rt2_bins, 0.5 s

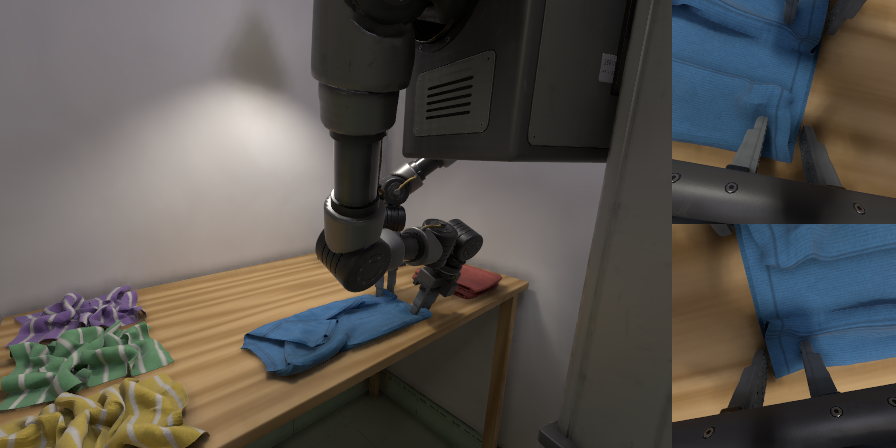R 491 -35 14, -7 5 -100, -28 96 7, 35. L 371 -67 17, 35 17 -92, 28 -96 -7, 35. Base. Camera -256 431 391, 90 -38 -21, -38 -92 2

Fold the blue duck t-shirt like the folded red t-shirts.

0 127 132 128 128 128 127 219 127 131 129 128 129 128 220 128 128 128
